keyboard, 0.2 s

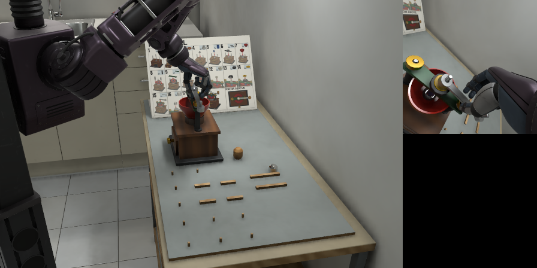R -13 429 1076, 1 100 -5, 98 0 19, 17, tips 11 22 105, 20 52 105, 4 52 106, -9 36 47, -18 35 43. Base. Camera 656, 0 46 89, 100 0 0

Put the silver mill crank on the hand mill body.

> z8 index 0 2 0 middle 1 2 0 ring 1 -1 3 little 0 -2 2
